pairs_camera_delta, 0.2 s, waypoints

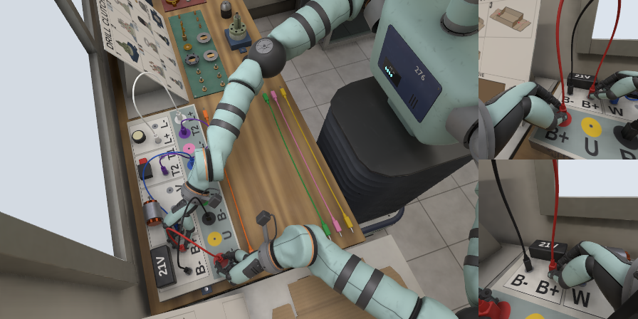R -129 200 690, 17 93 32, -98 21 -8, 0, tips 16 35 103, 13 52 106, 5 37 53. L -38 224 668, -56 -2 83, 55 -75 36, 0, tips 12 -34 102, 14 -51 105, 5 -38 53. Base. Camera 746, -3 -45 -89

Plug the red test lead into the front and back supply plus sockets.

R: position x=+0 y=+1 z=-1 rotation rx=+0.0 ry=+0.3 rz=-0.1 thumb thumb_x=+5 thumb_y=+38 thumb_z=-29 index index_x=+12 index_y=-45 index_z=-34 middle middle_x=+0 middle_y=+0 middle_z=+0 | L: position x=+0 y=+1 z=+2 rotation rx=+0.1 ry=+0.2 rz=-0.1 thumb thumb_x=+7 thumb_y=-30 thumb_z=-18 index index_x=+6 index_y=+34 index_z=-21 middle middle_x=+0 middle_y=+0 middle_z=+1 | base forward=+0 left=+0 turn_left=+0.0
